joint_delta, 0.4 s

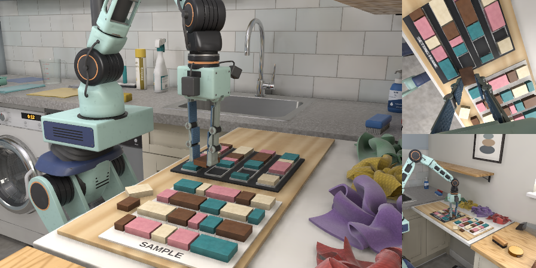R joints -4 26 -32 106 16 53 66, 464 -174 71, 0 -1 -100, 98 -19 0, 35. Torso joints 347. Base. Camera 827 -864 325, -45 85 -26, 88 47 0

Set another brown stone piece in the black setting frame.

R492506536506498478436494 B500500500
